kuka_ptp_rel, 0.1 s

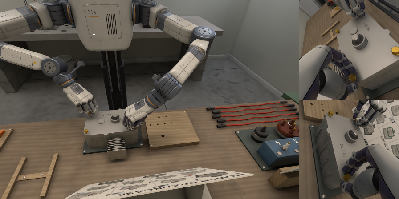R joints 83 50 -107 123 49 -41 39, 453 -86 116, 3 3 -100, 63 77 4, 17, tips 15 31 125, 24 63 125, 7 63 125, -10 40 66, -21 39 59. L joints 77 39 -91 82 115 -55 -59, 563 105 118, 0 -4 -100, -1 100 -4, 17, tips 15 -31 124, 23 -62 125, 7 -63 125, -10 -41 66, -22 -39 59. Torso joints 783. Base. Camera 991 80 604, -76 14 -63, 16 99 3

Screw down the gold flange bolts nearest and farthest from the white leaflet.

R: PTP_REL {A1 3.59, A2 -0.92, A3 -3.58, A4 -1.97, A5 11.76, A6 3.69, A7 -13.29}
R: GRIP(16.8)
L: PTP_REL {A1 2.42, A2 1.01, A3 -3.45, A4 2.75, A5 -2.95, A6 4.51, A7 8.06}
L: GRIP(17.2)
SET_torso({t1 -2.1})
